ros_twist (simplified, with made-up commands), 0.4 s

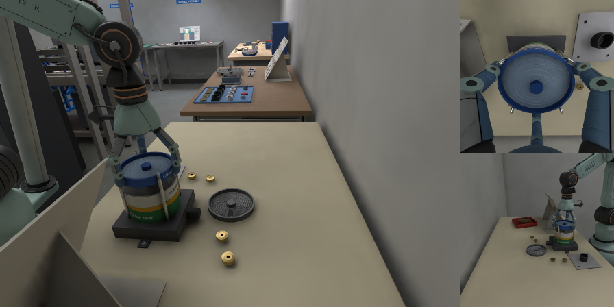R 293 56 146, -1 0 -100, 59 81 0, 113, tips 0 -67 148, 56 30 147, -56 31 147. Base. Camera 500 -430 431, -4 88 -47, 100 2 -5

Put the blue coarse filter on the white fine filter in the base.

twist: {linear: {x: -0.002, y: -0.001, z: -0.052}, angular: {x: 0.00, y: 0.00, z: 0.00}}
gripper: {position: 0.098}
thumb: {thumb_x: 0.000, thumb_y: 0.000, thumb_z: 0.000}
index: {index_x: 0.000, index_y: 0.000, index_z: 0.000}
middle: {middle_x: 0.000, middle_y: 0.000, middle_z: 0.000}
cmd_vel: {linear: {x: 0.000, y: 0.000}, angular: {z: 0.000}}
